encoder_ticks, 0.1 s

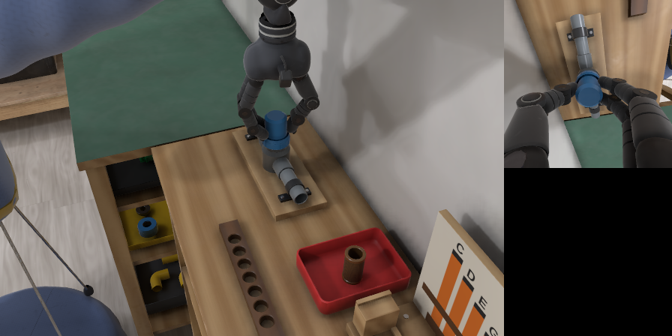R joints -44 132 43 127 -65 18 9, 607 -315 891, -1 1 -100, -87 49 1, 30, tips 0 -28 176, 15 26 178, -15 25 177. Torso joints 533. Camera 152 -950 1466, 40 64 -66, 83 -56 -3
1552,3546,2540,3491,1305,2253,2153,30,0,-28,176,15,26,178,-15,25,177,533

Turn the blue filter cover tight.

1548,3543,2545,3492,1296,2251,2419,16,0,-6,168,15,9,172,-15,9,172,533
